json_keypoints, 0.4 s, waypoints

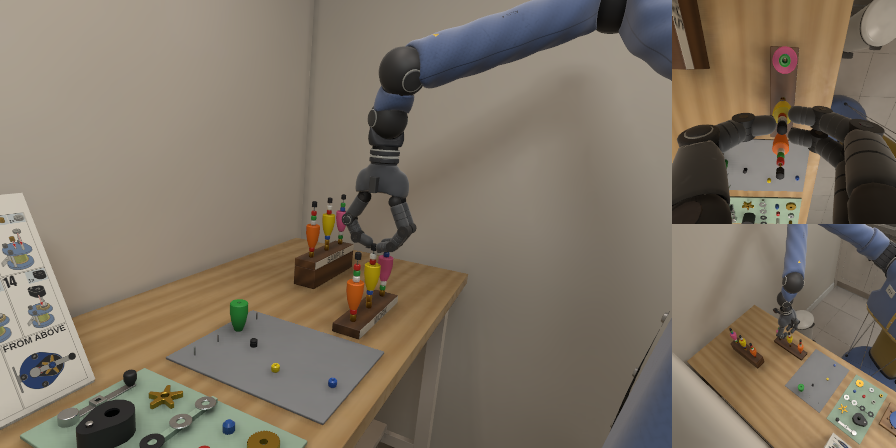R 723 -112 148, -1 0 -100, -88 -48 1, 13, tips 0 -21 159, 15 14 159, -15 16 161. Base. Camera 43 453 393, 81 -55 -22, -54 -84 7
{"arm": {"points": [723.6, -111.7, 268.0, 737.6, -104.1, 147.9, 708.1, -120.0, 148.1], "thumb": [0.0, -20.8, 158.7], "index": [15.2, 14.1, 159.1], "middle": [-15.2, 16.3, 161.0]}, "base": [0.0, 0.0, 0.000]}

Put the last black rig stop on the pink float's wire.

{"arm": {"points": [724.1, -112.5, 282.3, 738.7, -104.6, 162.2, 708.1, -121.1, 162.4], "thumb": [0.0, -19.0, 158.7], "index": [15.2, 17.3, 160.1], "middle": [-15.2, 18.2, 160.0]}, "base": [0.0, 0.1, 0.000]}
